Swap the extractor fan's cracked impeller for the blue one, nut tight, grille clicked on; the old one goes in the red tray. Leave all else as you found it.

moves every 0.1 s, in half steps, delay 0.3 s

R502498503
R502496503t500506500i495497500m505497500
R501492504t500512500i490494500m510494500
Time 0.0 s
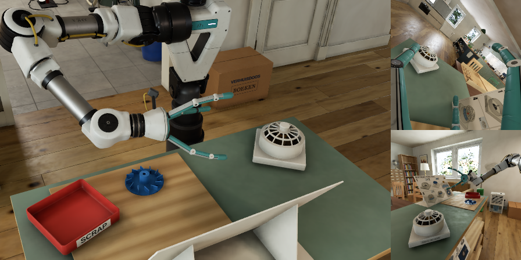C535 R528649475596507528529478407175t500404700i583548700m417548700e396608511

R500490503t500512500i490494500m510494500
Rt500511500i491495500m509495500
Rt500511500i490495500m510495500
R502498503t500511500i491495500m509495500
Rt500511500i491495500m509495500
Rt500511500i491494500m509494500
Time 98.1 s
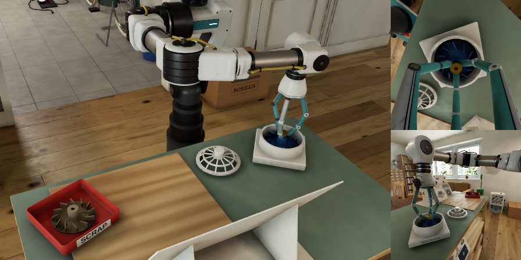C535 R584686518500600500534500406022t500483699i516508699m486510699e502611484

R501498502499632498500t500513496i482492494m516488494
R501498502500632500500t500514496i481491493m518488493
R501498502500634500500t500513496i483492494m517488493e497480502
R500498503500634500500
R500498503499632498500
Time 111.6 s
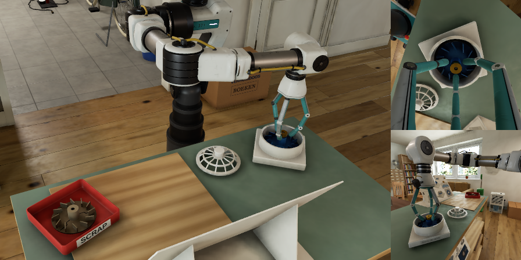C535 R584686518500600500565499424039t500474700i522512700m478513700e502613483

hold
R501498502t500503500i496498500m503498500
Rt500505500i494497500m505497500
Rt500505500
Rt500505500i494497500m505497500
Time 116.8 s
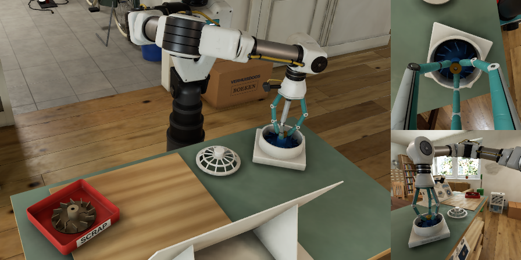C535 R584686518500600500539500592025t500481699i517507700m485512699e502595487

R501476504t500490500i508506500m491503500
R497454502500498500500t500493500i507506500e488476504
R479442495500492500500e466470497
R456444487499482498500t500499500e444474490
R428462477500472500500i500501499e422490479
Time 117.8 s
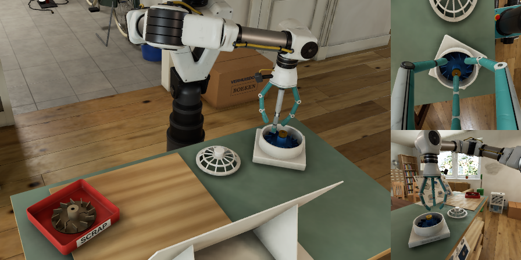C535 R571676513501600500518500598046t500471699i526515699m475515700e485590484

R397502467500458503500
R398502469498458501500
R404508472498460501500
R420516476500466503500
R445526485501476502500
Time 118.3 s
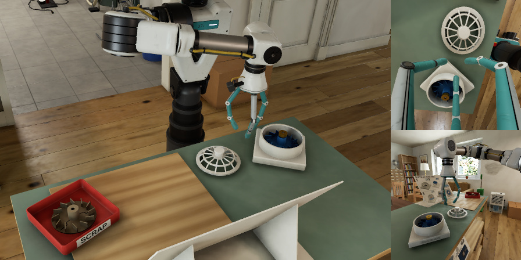C535 R547677505501600500485500599046t500471699i526515699m475515700e459595481

R473532492
R490524500
hold
hold
hold
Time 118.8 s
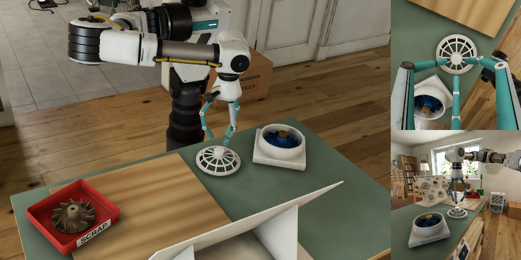C535 R533682501501600500466500594046t500471699i526515699m475515700e447601481

R501518502
R503536500e503510498
R501546502498500501500e507518495
R502544503t500502500i498499500m502498500e501520494
R501540504t500504500i496498500m504497500e501524494
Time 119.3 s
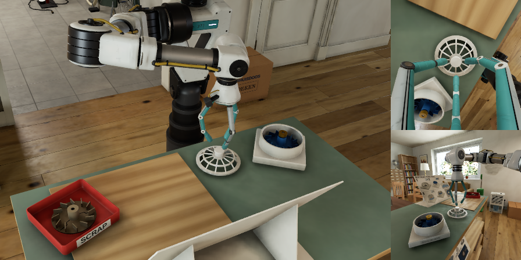C535 R533686501500600500466500594046t500471699i526515699m475515700e447602481

R501534502t500504500m504497500e498516497
R501520502t500504500i497498500m504497500e496514498
Rt500504500i497498500m504497500e494510499
Rt500504500i497498500m504497500
Rt500504500i497498500m505498500
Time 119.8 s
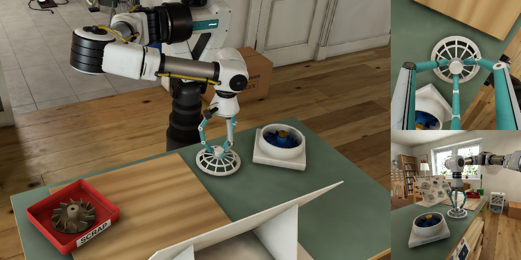C535 R533694501500600500466500594037t500475699i522513699m479512700e449605480

Rt500504500i497498500m505498500
Rt500504500i497498500m505498500
Rt500499500i497498500m501500500
Rt500505498i494497498m507496497
R500496503t500514495i483490493m519489492
R502476503t500523492i472484488m529483487
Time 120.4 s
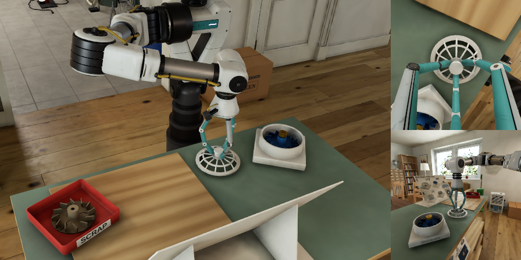C535 R533695501500600500466500594026t500481699i517510699m484509700e449605480

R502448503t500524491i470483487m530482486
R502414503
R506394505
R531392513i471483487e520448511
R560406524e552446505
R592438533e593456501
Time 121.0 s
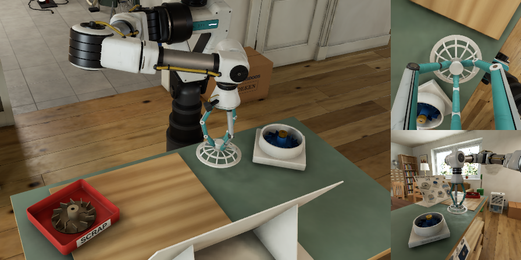C535 R533682501500600500466501594022t500483698i516510699m486509699e447600481

R611468540e616472499
R622490542e625484501
R625496542
R623500543
R621500544
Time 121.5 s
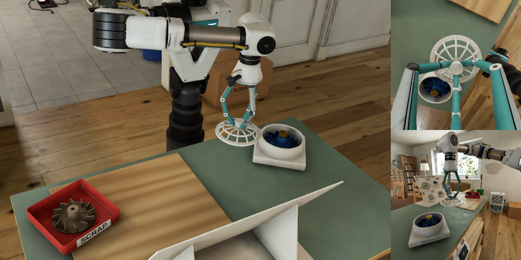C535 R552670507499600500466500594022t500483698i516510699m486509699e468591482

R615500542
R605504539
R576514528
R544524518
R517520507
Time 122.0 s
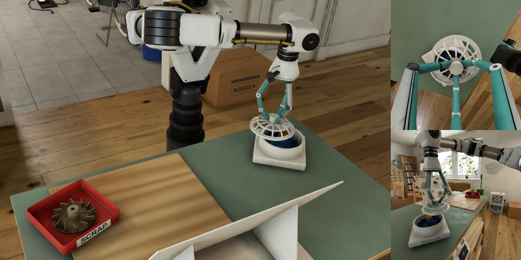C535 R579670516499600500466500594022t500483698i516510699m486509699e496590487

hold
hold
hold
R501512502504500499500
R503524500507500500500
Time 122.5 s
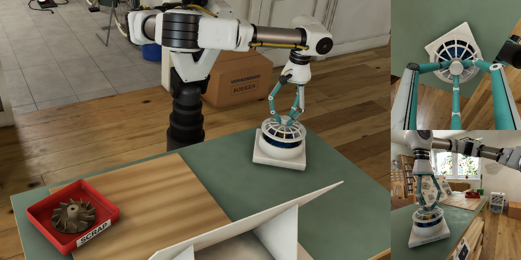C535 R584674518500600500466500594022t500483698i516510699m486509699e501592488

R503528500507500500500
R502522503
R501518504
R501516504
R501516502
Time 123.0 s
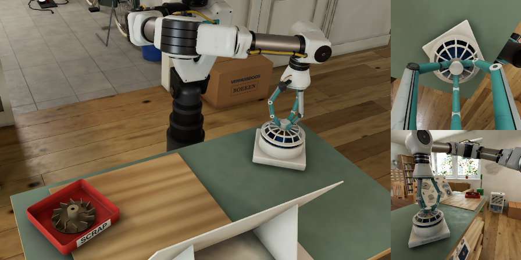C535 R584678518500600503466497594022t500483698i516510699m486509699e501596487

R501516502
R501520502
R501526502
hold
hold
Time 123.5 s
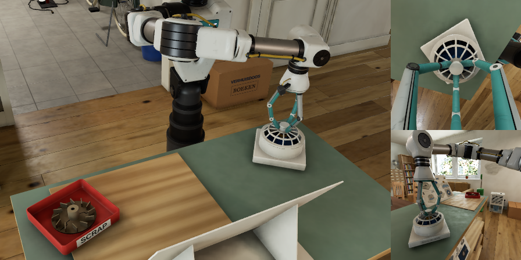C535 R584680518500600503466497594022t500483698i516510698m486509699e501597486

hold
R501514502
R501504502
R501498502
R501494504
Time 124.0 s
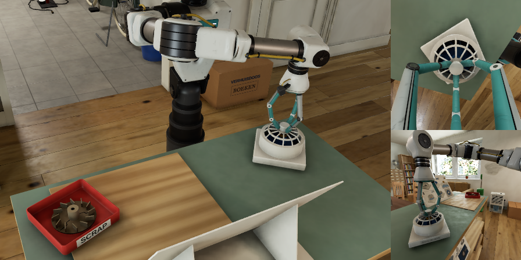C535 R585680518501600503466497594022t500483698i516509698m486509698e501598486

R501492504
hold
hold
R500496503t500512497i485491495m515491494
R500498503t500501500i499500500m501500500
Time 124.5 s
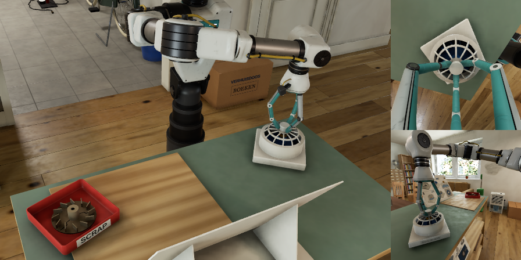C535 R585680518500600503466497594022t500483698i516510698m486509699e501597486

Rt500499500i501500500m499500500
Rt500499500i501501500m499501500
Rt500499499i501501499m499501499
R501494502t500498499i502501499m498501499
R502474503t500490500i507504500m490505500
R500450503499500498500t500484501i512507501m486507500
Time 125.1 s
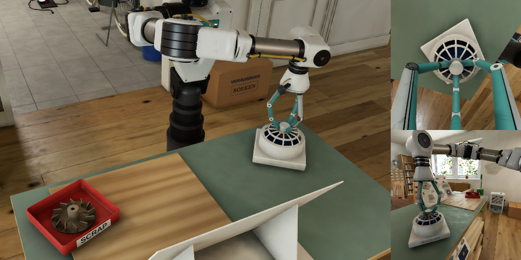C535 R584680518500600503466497594027t500480698i518511699m484510699e501597486

R490436510496500491500t500481502i515508501m484509501
R476438514490500482500t500489501e444456497
R465448520485500471500m494503500e419454493
R460460523482500464500t500499500i502501500m498501500
R457468525482500461500
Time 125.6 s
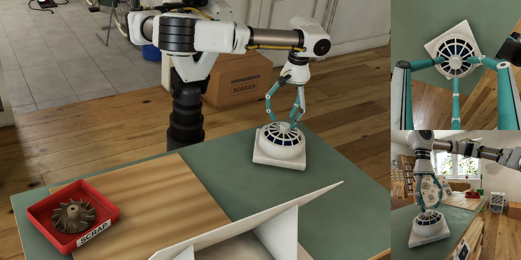C535 R583671519505600501466501594066t500460699i534519699m466520700e496592487

R454472525481500459500
R454472525481500459500
R455474527481500459500
R457474525481500459500
R457476525481500462500
